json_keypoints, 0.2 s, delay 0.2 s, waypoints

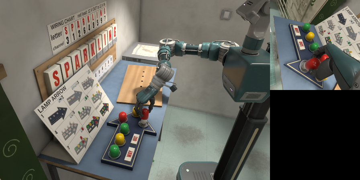R 512 58 109, 0 0 -100, 89 46 1, 33, tips 15 23 124, 25 70 125, 7 72 125, -10 43 56, -22 42 51. Base. Camera 600 836 758, -4 -83 -55, -100 2 3
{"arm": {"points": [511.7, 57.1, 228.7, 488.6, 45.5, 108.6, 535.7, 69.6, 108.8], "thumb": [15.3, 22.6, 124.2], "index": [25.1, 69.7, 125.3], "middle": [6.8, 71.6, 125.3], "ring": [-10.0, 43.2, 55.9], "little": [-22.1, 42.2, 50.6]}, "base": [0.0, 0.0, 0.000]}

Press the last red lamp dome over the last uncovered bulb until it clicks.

{"arm": {"points": [511.5, 60.7, 226.1, 495.5, 52.8, 105.9, 529.3, 70.2, 106.3], "thumb": [20.0, 64.4, 107.0], "index": [20.9, 47.5, 118.2], "middle": [5.8, 49.7, 117.0], "ring": [-10.2, 43.4, 55.8], "little": [-21.7, 42.2, 50.5]}, "base": [-0.9, -0.4, 0.000]}
